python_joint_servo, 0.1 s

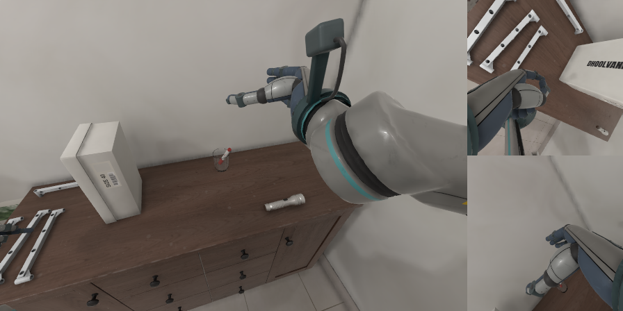R joints 145 46 83 128 40 68 -40, 459 47 520, 49 85 -22, 87 -47 13, 93, tips 15 -10 122, 21 103 119, 4 105 123, -13 105 119, -28 101 98. L joints 163 49 -82 74 78 -109 37, 245 622 176, 44 -86 -24, -27 -38 88, 0, tips 33 -78 94, 29 -110 116, 5 -28 74, -8 -26 69, -19 -29 64. Torso joints 757. Camera 134 18 625, 76 16 -63, 21 -98 0
right.servo_j([2.524, 0.809, 1.453, 2.226, 0.698, 1.191, -0.700])
right.gripper.move(0.093)
right.move_thumb(0.015, -0.010, 0.122)
right.move_index(0.021, 0.103, 0.119)
right.move_middle(0.004, 0.105, 0.123)
right.move_ring(-0.013, 0.105, 0.119)
right.move_little(-0.028, 0.101, 0.098)
left.servo_j([2.850, 0.854, -1.432, 1.288, 1.364, -1.911, 0.644])
left.gripper.move(0.000)
left.move_thumb(0.033, -0.078, 0.094)
left.move_index(0.029, -0.110, 0.116)
left.move_middle(0.005, -0.028, 0.074)
left.move_ring(-0.008, -0.026, 0.069)
left.move_little(-0.019, -0.029, 0.064)
torso.move(0.757)

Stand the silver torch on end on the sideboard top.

right.move_index(0.020, 0.103, 0.119)
right.move_middle(0.004, 0.099, 0.123)
right.move_ring(-0.013, 0.103, 0.120)
left.move_thumb(0.032, -0.078, 0.094)
left.move_little(-0.018, -0.029, 0.065)
